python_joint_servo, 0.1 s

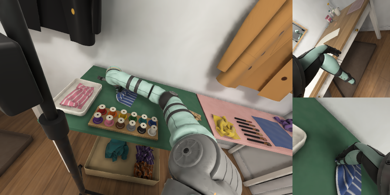R joints 52 67 -30 81 68 -107 124, 610 -510 13, 3 0 -100, 31 -95 1, 0, tips 11 37 105, 19 46 107, 3 50 105. L joints 90 63 -55 95 87 -97 90, 666 221 168, 0 0 -100, -99 -16 0, 81, tips 13 10 103, 18 -89 104, 3 -89 105. Torso joints 112. Base. Head -55 30. Camera 211 -74 499, 31 -71 -63, -78 -57 26
right.servo_j([0.909, 1.167, -0.521, 1.406, 1.191, -1.870, 2.171])
right.gripper.move(0.000)
right.move_thumb(0.011, 0.037, 0.105)
right.move_index(0.019, 0.046, 0.107)
right.move_middle(0.003, 0.050, 0.105)
left.servo_j([1.573, 1.100, -0.968, 1.653, 1.526, -1.696, 1.573])
left.gripper.move(0.081)
left.move_thumb(0.013, 0.010, 0.103)
left.move_index(0.018, -0.089, 0.104)
left.move_middle(0.003, -0.089, 0.105)
torso.move(0.112)
base.move(0.000, 0.000, 0.000)
head.move(-0.961, 0.522)

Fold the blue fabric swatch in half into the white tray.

right.servo_j([0.908, 1.165, -0.522, 1.403, 1.191, -1.867, 2.169])
right.move_thumb(0.015, 0.062, 0.094)
right.move_index(0.016, 0.027, 0.098)
right.move_middle(0.004, 0.044, 0.103)
left.servo_j([1.574, 1.099, -0.968, 1.652, 1.526, -1.697, 1.573])
